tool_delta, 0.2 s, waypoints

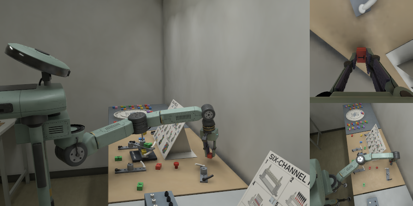R 291 575 1421, 11 98 18, -86 1 51, 23. Base. Camera 1478, 0 20 98, 100 2 0

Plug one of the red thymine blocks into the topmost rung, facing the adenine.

R496500483500500500477 B500500500
